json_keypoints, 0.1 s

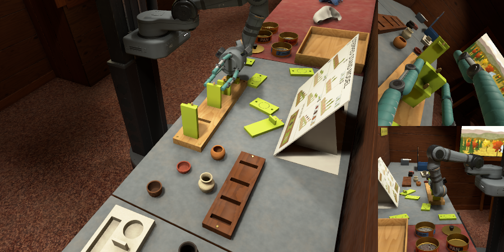R 444 -177 134, 0 -100 1, -1 1 100, 65. Base. Camera 826 -985 684, -41 64 -65, 87 49 -7
{"arm": {"points": [443.6, -57.0, 133.6, 444.2, -177.3, 92.0, 443.6, -176.7, 177.0]}, "base": [0.0, 0.0, 0.000]}

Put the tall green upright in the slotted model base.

{"arm": {"points": [443.6, -57.0, 125.0, 444.1, -177.1, 85.8, 443.7, -176.8, 165.2]}, "base": [-0.1, -0.3, 0.000]}
